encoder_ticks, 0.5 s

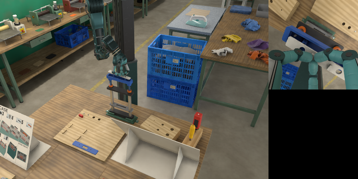R joints -90 0 139 27 -100 155, 22 302 375, -5 6 -100, 63 -77 -8, 6, tips 0 -11 137, 10 6 136, -10 6 136. Torso joints 833. Base. Camera 423 1502 1166, -31 -75 -59, -92 39 -2
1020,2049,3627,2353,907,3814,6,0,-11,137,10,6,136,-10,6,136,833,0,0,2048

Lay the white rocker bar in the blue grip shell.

1042,2022,3593,2371,969,3775,0,0,-5,132,3,1,131,-3,1,131,833,0,0,2048
